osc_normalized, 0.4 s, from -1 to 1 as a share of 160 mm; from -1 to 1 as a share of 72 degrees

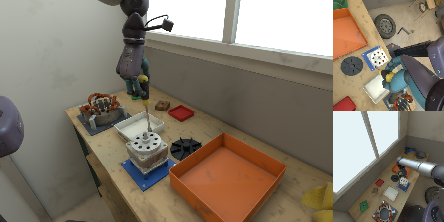R 504 -160 1120, 40 25 -88, -81 -35 -46, 33, tips 15 24 124, 24 69 125, 6 73 125, -9 41 58, -21 41 52. Base. Camera 221 -652 1360, 51 69 -51, 78 -62 -5

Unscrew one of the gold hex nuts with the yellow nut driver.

[0.011, -0.004, -0.005, 0.005, 0.004, 0.700, 0.63, 0.000, 0.000, 0.000, 0.000, 0.000, 0.000, 0.000, 0.000, 0.000, -0.006, 0.004, -0.005, 0.000, 0.000, 0.000, 0.000, 0.000, 0.000]
